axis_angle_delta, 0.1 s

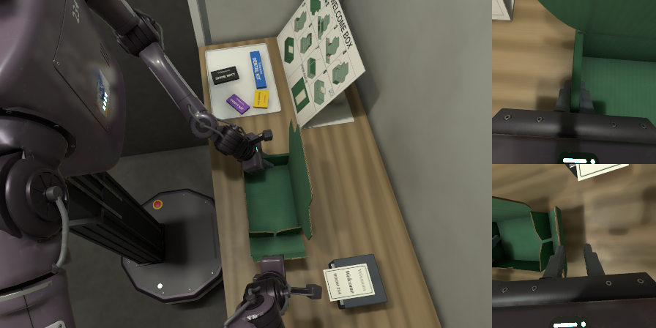R 394 -278 923, 25 31 -92, -5 -94 -34, 30. L 427 64 823, 55 -1 -83, -5 -100 -2, 9. Base. Camera 322 -374 1775, 3 42 -91, 99 -14 -3

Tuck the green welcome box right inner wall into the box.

right position: 0.1 -0.3 -2.5; rotation: 1.00 0.01 0.00 9.1; gripper: 6.0
left position: 0.0 0.2 -0.7; rotation: 0.49 -0.86 0.15 1.6; gripper: 0.0
base: 0.0 0.0 0.0
